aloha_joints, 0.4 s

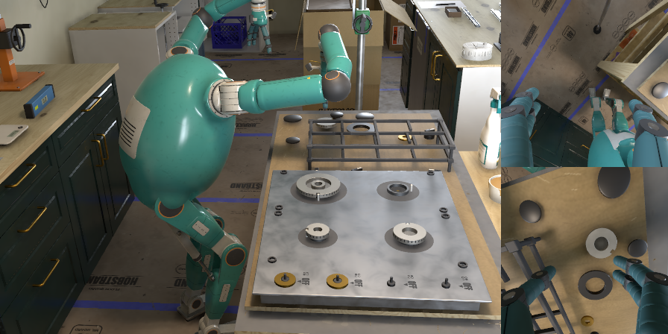R joints 107 77 -54 113 106 -105 22, 453 -227 134, 0 0 -100, 74 67 0, 84, tips 0 -51 145, 12 50 147, -12 50 147. L joints 121 78 -54 104 -66 115 -29, 446 242 231, 0 0 -100, 0 -100 0, 126, tips 0 75 145, 12 -74 147, -12 -74 147. Torso joints 386. Base. Camera -700 -1809 868, 41 79 -45, 87 -48 -5
[2.105, 1.362, -0.947, 1.813, -1.153, 2.009, -0.499, 1.00, 0.000, 0.075, 0.145, 0.012, -0.074, 0.147, -0.012, -0.074, 0.147, 1.874, 1.350, -0.937, 1.966, 1.850, -1.833, 0.378, 0.67, 0.000, -0.051, 0.145, 0.012, 0.050, 0.147, -0.012, 0.050, 0.147, 0.386, 0.000, 0.000, 0.000]

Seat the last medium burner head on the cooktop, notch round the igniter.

[2.107, 1.358, -0.948, 1.812, -1.152, 2.011, -0.495, 1.00, 0.000, 0.075, 0.145, 0.012, -0.074, 0.147, -0.012, -0.074, 0.147, 1.871, 1.355, -0.936, 1.968, 1.850, -1.830, 0.376, 0.67, 0.000, -0.052, 0.145, 0.012, 0.050, 0.146, -0.012, 0.051, 0.147, 0.386, 0.004, 0.007, 0.074]
